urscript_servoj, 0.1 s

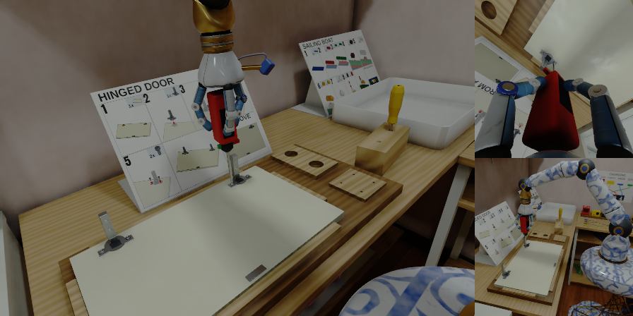R joints 19 36 17 80 -12 65 -99, 587 -74 194, 0 -1 -100, -16 99 -1, 40, tips 0 -22 145, 15 17 145, -36 16 146. Torso joints 516. Base. Camera 136 256 416, 69 -54 -48, -65 -76 -9
servoj([0.3350, 0.6271, 0.3054, 1.4049, -0.2070, 1.1359, -1.7326])
rq_move(183)
set_thumb([0.000, -0.022, 0.145])
set_index([0.015, 0.017, 0.145])
set_middle([-0.036, 0.016, 0.146])
set_torso([0.516])
set_base([0.000, 0.000, 0.0000])

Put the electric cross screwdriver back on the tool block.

servoj([0.3418, 0.6054, 0.3092, 1.3977, -0.2002, 1.1623, -1.7395])
rq_move(210)
set_thumb([-0.002, -0.002, 0.136])
set_index([-0.008, 0.004, 0.130])
set_middle([0.009, -0.002, 0.121])
